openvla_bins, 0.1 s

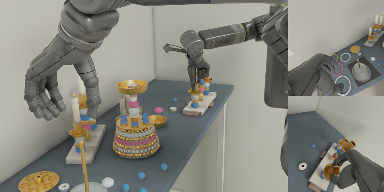R 207 -41 1363, 5 95 32, 38 -31 87, 22, tips 16 27 124, 24 65 126, 6 64 125, -10 43 56, -22 42 51. L -110 19 534, 13 87 48, 91 9 -40, 47, tips 15 -16 124, 21 -78 126, 4 -78 125, -12 -78 122, -27 -80 109. Base. Camera 518, -5 -95 -32

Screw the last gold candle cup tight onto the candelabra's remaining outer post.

128 129 128 127 104 120 64 128 127 128 128 128 128 128 128 128 128 128 128 128 128 128 128 128 128 128 128 128 127 128 128 128 128 128 128 128 128 128 128 128 128 128 128 128 128 128 128
